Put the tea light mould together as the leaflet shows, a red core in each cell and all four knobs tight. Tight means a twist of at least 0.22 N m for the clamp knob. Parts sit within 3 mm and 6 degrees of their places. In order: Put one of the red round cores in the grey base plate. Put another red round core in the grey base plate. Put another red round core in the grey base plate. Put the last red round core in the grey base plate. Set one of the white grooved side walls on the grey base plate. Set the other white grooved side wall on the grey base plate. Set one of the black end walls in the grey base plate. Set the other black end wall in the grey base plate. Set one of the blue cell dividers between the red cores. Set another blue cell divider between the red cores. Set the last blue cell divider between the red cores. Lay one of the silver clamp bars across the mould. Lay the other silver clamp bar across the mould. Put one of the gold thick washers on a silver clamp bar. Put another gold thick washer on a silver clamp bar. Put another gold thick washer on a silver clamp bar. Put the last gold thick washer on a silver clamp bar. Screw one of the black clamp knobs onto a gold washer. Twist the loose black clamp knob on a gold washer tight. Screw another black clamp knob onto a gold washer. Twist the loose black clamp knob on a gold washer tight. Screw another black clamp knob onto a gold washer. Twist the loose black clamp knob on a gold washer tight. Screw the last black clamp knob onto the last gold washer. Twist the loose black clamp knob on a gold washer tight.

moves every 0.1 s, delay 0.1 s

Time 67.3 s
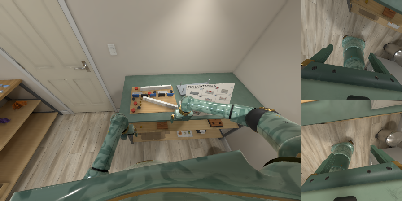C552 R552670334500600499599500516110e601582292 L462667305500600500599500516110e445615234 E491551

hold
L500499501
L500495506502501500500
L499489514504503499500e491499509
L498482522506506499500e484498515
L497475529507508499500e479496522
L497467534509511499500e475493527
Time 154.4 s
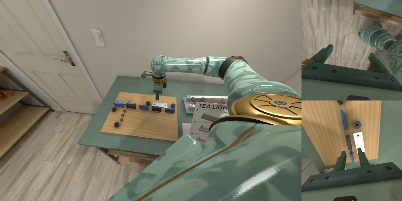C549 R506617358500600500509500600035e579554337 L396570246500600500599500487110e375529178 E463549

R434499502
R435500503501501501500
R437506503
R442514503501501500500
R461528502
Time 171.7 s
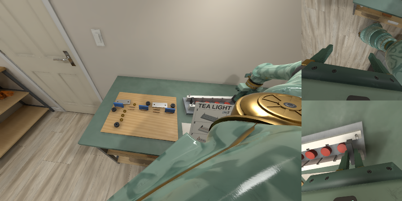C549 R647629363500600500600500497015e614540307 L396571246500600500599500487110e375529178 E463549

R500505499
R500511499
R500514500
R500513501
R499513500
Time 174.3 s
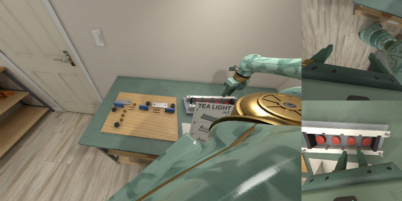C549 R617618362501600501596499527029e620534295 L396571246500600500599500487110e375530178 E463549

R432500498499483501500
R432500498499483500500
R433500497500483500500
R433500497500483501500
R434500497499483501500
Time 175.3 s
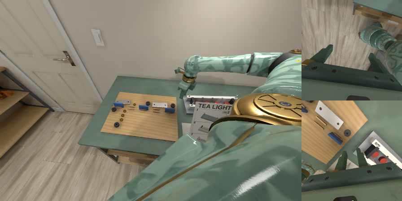C549 R547618359501600500563500578029e604542321 L396570246500600500599500487110e375529178 E463549

R435500498500484501500
R435499498500484501500
R435499498500483500500
R435499498501483500500
R437505498501484501500
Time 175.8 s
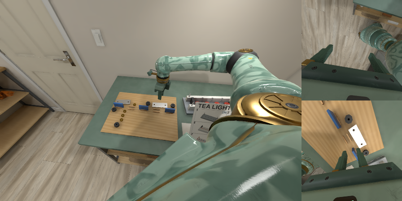C549 R512618358500600499536500593029e579548338 L396571246500600500599500487110e375530178 E463549

R441513498500484501500
R460527499500487500500
R481539499501492501500
R495538500501496501500
R501528500
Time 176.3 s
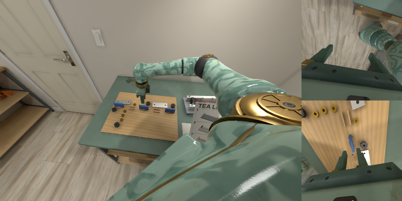C549 R487628357501600499512500599029e556556343 L396571246500600500599500487110e375530178 E463549

R502515500
R501505500
R501501501
hold
hold
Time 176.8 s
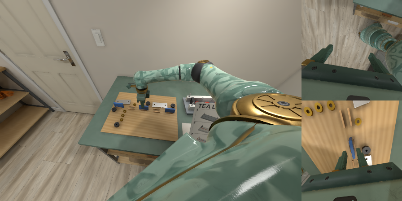C549 R487636357500600500511500599029e554560342 L396571246500600500599500487110e375530178 E463549

R501503500500501500500
R502507501500502500500
R502513501500502500500
R501516500
R500515500e497504499
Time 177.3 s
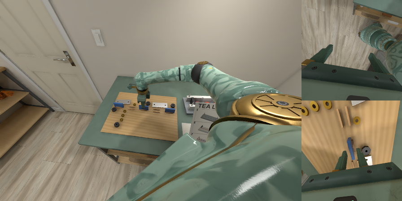C549 R487640358500600500513500599029e554562341 L396571246500600500599500487110e375530178 E463549

R500512500
R500506500
hold
hold
R500499500500500500471
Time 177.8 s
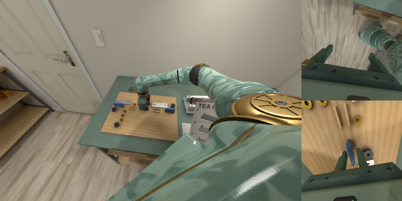C549 R487645358500600500513500599029e553564341 L396571246500600500599500487110e375529178 E463549

hold
hold
R501500500
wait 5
R501500500
hold
hold
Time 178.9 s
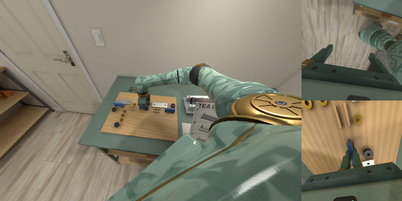C549 R488645358500600500513500599009e553564341 L396571246500600500599500487110e375530178 E463549

R501481500
R501462500
R500446500
R503441499500502500500
R516443500499509500500
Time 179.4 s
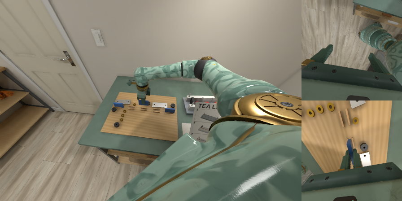C549 R488628358500600500514500599009e556557342 L396571246500600500599500487110e375530178 E463549

R532453500499516500500
R549473502499521500500
R560490503499523499500
R565498503499524499500
R565500502499524500500
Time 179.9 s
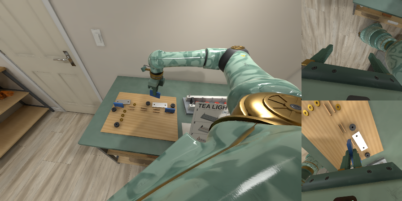C549 R510612360500600500545500589009e576546339 L396571246500600500599500487110e375530178 E463549

R565500502499524500500
R566500502499524499500
R566500503500524500500
R565500503500524500500
R564500503500524500500
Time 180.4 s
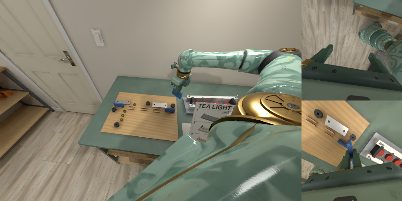C549 R544612361499600500579501561009e601542323 L396571246500600500599500487110e375530178 E463549

R564500503500524499500
R565500503499523499500e524494467
R564500503499523500500
R563503503500523500500
R558509503500522499500
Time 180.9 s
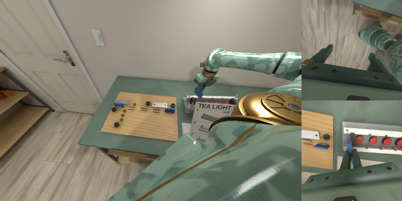C549 R578612363499600500598501522009e615537306 L396570246500600500599500487110e375529178 E463549

R542520502500518499500
R523530502501514500500
R509529501501508500500
R502521500
R499510500
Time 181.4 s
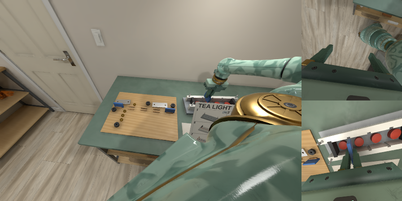C549 R594624364500600500600500497009e617536302 L396570246500600500599500487110e375529178 E463549

hold
hold
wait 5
R498501500499500499500
R496503500
R497505501
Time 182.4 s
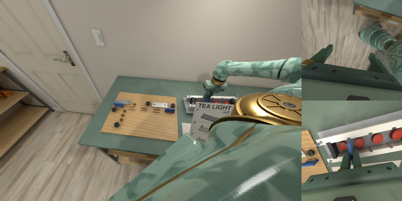C549 R594626364500600500600500497009e616537304 L396570246500600500599500487110e375529178 E463549

R500506500
R501507500
R500506499
R499504499
hold
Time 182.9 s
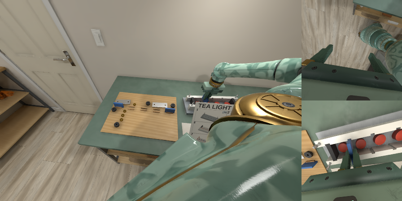C549 R593629364501600499600499497009e615538306 L396570246500600500599500487110e375529178 E463549

hold
hold
R500505500
R500511500
R500513500
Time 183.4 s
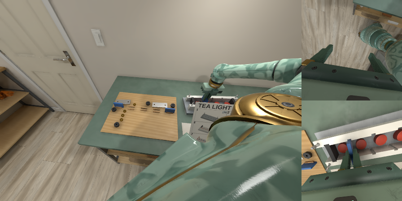C549 R593631364501600499600499497009e615538307 L396570246500600500599500487110e375529178 E463549

R500513500
R499513500
R500513500
R500510499
R499505500
